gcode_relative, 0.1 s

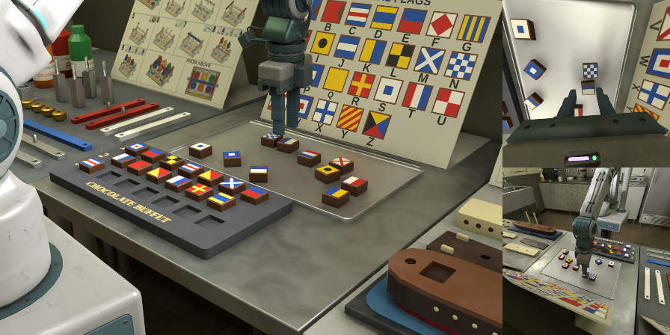R 665 178 55, 0 0 -100, 97 24 0, 38. Camera -62 -542 423, 61 68 -41, 74 -67 -2

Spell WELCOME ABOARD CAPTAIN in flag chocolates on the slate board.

G91 G1 X0.6 Y-0.2 Z-1.7
